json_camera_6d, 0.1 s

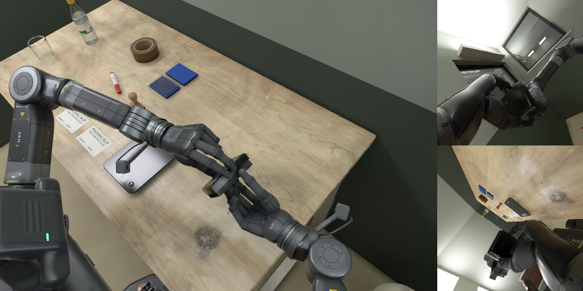R 37 67 605, -65 -76 -4, -30 20 93, 37, tips 19 14 126, 22 88 125, 5 43 114, -11 45 114, -20 38 94. L 5 53 601, 82 56 15, -31 21 93, 63, tips 16 -7 125, 24 -85 125, 6 -85 125, -10 -43 56, -22 -42 51. Camera 799, -11 -58 -81
{"right": {"position": [0.037, 0.067, 0.605], "rotation": [0.699, -0.620, 0.357, -0.296, 0.203, 0.933], "gripper": 0.037, "thumb": [0.019, 0.014, 0.126], "index": [0.022, 0.088, 0.125], "middle": [0.005, 0.043, 0.114], "ring": [-0.011, 0.045, 0.114], "little": [-0.020, 0.038, 0.094]}, "left": {"position": [0.005, 0.053, 0.601], "rotation": [-0.489, 0.802, -0.342, -0.309, 0.207, 0.928], "gripper": 0.063, "thumb": [0.016, -0.007, 0.125], "index": [0.024, -0.085, 0.125], "middle": [0.006, -0.085, 0.125], "ring": [-0.010, -0.043, 0.056], "little": [-0.022, -0.042, 0.051]}}

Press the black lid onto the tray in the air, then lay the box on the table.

{"right": {"position": [0.037, 0.067, 0.605], "rotation": [0.698, -0.622, 0.355, -0.295, 0.203, 0.934], "gripper": 0.022, "thumb": [0.018, 0.018, 0.125], "index": [0.022, 0.083, 0.125], "middle": [0.005, 0.042, 0.114], "ring": [-0.011, 0.045, 0.115], "little": [-0.020, 0.039, 0.094]}, "left": {"position": [0.010, 0.059, 0.601], "rotation": [-0.489, 0.803, -0.342, -0.309, 0.207, 0.928], "gripper": 0.048, "thumb": [0.017, -0.039, 0.120], "index": [0.023, -0.069, 0.124], "middle": [0.006, -0.071, 0.123], "ring": [-0.010, -0.043, 0.057], "little": [-0.021, -0.041, 0.052]}}
